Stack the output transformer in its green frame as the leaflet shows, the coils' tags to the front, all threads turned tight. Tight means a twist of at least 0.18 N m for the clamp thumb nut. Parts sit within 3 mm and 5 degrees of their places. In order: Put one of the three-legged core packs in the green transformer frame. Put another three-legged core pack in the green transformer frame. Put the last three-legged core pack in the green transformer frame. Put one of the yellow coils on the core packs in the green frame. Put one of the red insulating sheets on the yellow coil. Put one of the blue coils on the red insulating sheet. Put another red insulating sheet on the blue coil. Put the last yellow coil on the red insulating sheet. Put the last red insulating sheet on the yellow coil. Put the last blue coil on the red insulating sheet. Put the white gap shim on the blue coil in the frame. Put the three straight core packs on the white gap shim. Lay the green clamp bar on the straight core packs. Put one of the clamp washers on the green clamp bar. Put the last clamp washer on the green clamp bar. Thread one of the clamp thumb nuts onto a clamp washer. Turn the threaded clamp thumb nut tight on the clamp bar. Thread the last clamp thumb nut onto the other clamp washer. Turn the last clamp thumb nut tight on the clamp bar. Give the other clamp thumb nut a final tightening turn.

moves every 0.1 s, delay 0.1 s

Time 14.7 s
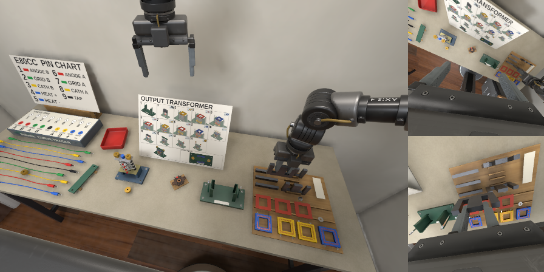C548 R564643337500600500598500479032e607544305 L474561360500600500600500504110e427486317

R438479490
R438485490
R438489490
R437495491e450498515
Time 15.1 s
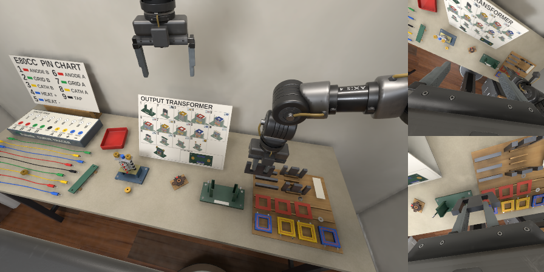C548 R541637334500600500598500479032e591542312 L474561360500600500600500504110e427486317

R438501491
R446510492
R456517493
R472526495
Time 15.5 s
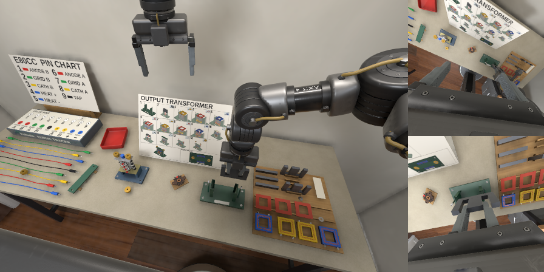C548 R520640330500600500598500479032e573545316 L474561360500600500600500504110e427486316

R488528498
R498520499
hold
R500500499
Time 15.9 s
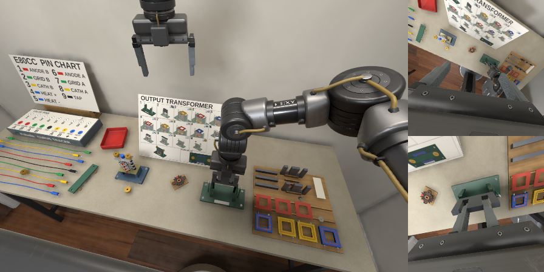C548 R516648330500600500598500479032e568551316 L474561360500600500600500504110e427486316

R500499499
hold
R501500500
R502502499
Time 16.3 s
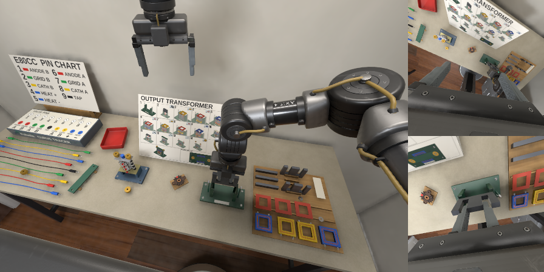C548 R516648330500600500598500479032e569551317 L474561360500600500600500504110e427486317

R502505499
R501509499
R500511499
R499512499
